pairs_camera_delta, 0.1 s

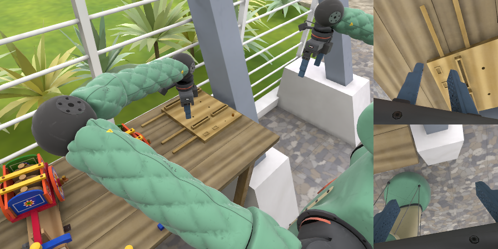R 474 -217 1031, 0 74 67, 73 -46 50, 110. L 3 -49 1061, 9 73 67, -14 -66 74, 36. Base. Camera 833, 0 -74 -67

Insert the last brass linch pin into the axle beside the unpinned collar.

R: position x=+0 y=+0 z=+0 | L: position x=+42 y=-13 z=+30 rotation rx=+0.3 ry=+2.6 rz=+3.8 | base forward=+0 left=+0 turn_left=+0.0
